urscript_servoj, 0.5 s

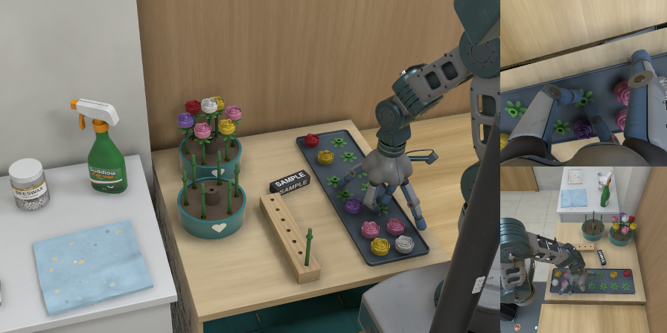R joints 34 -56 11 139 0 30 -99, 437 5 23, 0 0 -100, -51 86 0, 14, tips 0 -17 156, 109 0 150, 0 16 156, -107 0 151. Torso joints 534. Base. Camera -561 643 1059, 74 -24 -63, -29 -96 2
servoj([0.5897, -0.9791, 0.1914, 2.4337, 0.0037, 0.5167, -1.7198])
rq_move(233)
set_thumb([0.000, -0.017, 0.156])
set_index([0.109, 0.000, 0.150])
set_middle([0.000, 0.016, 0.156])
set_ring([-0.107, 0.000, 0.151])
set_torso([0.534])
set_base([0.000, 0.000, 0.0000])

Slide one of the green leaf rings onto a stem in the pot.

servoj([0.5518, -1.0623, 0.0687, 2.2519, 0.0059, 0.8227, -1.7221])
rq_move(239)
set_thumb([0.000, -0.016, 0.155])
set_index([0.108, 0.000, 0.150])
set_middle([0.000, 0.013, 0.155])
set_ring([-0.108, 0.000, 0.150])
set_torso([0.535])
set_base([0.000, 0.000, -0.0001])
